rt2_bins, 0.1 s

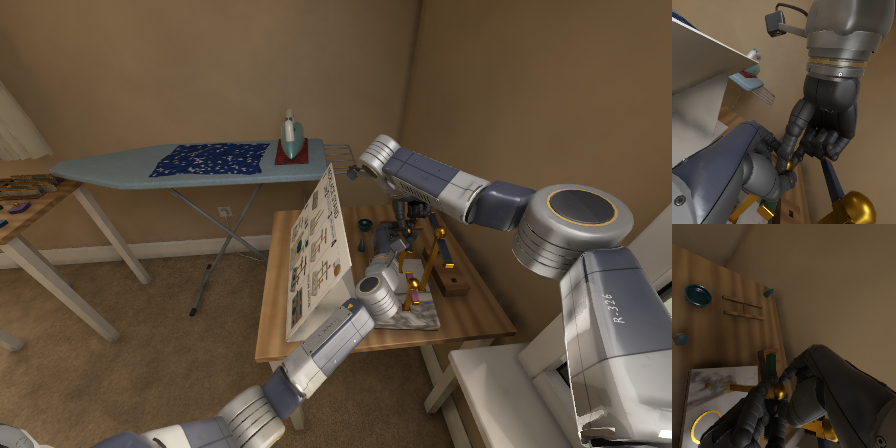R 639 -145 933, -25 -20 -95, 78 -62 -8, 15, tips 13 24 125, 16 62 126, 6 45 62, -11 43 56, -22 42 51. L 635 -142 926, 62 -77 -18, -79 -61 -8, 11, tips 16 -30 124, 15 -66 125, 6 -45 62, -10 -43 56, -22 -42 51. Base. Head 4 39. Camera 120 6 1363, 77 6 -64, 7 -100 0

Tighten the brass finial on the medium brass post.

0 128 128 128 128 128 128 206 128 127 128 128 129 128 128 128 128 128 128 128 128 128 128 128 128 128 128 128 128 216 129 129 128 128 126 128 128 128 128 128 128 128 128 128 128 128 128 128 128 128
